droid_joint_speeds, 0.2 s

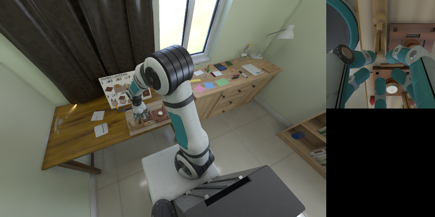R joints -19 24 117 -1 39 73, 499 145 917, 0 -1 -100, 59 -80 1, 34, tips 0 -25 146, 24 -8 146, 15 20 146, -15 20 146, -24 -8 146. Torso joints 683. Base. Head -22 53. Camera 10 161 1620, 56 -22 -80, -37 -93 0

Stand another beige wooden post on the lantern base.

[-0.03, 0.31, 0.01, 0.04, -0.33, 0.02, 0.78, 0.000, 0.000, 0.000, 0.000, 0.000, 0.000, 0.000, 0.000, 0.000, 0.000, 0.000, 0.000, 0.000, 0.000, 0.000, 0.000, 0.000, 0.000, 0.00, 0.00, 0.00]
